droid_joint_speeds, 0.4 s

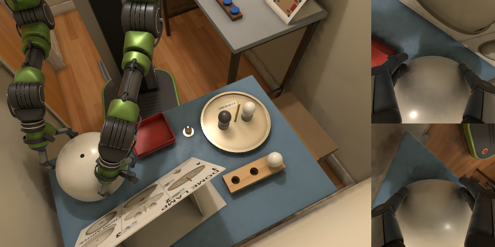R joints -2 -3 103 -14 -60 -140, 528 -203 65, 11 19 -98, -86 51 0, 101, tips 0 -60 145, 12 58 147, -12 59 147. L joints -20 31 56 23 -53 151, 656 -33 62, -7 -7 -100, 74 -67 0, 102, tips 0 60 145, 12 -56 147, -12 -61 146. Torso joints 659. Base. Camera 933 168 868, -46 5 -89, 20 98 -5

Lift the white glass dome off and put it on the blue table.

[-0.01, 0.00, -0.16, -0.03, 0.15, 0.05, 0.32, 0.000, 0.003, -0.001, 0.000, 0.000, 0.000, 0.000, 0.000, 0.000, 0.00, 0.06, -0.27, 0.08, 0.19, -0.12, 0.31, 0.000, -0.003, 0.002, 0.000, 0.002, 0.000, 0.000, 0.000, 0.000, 0.000, 0.000, 0.000, 0.000]
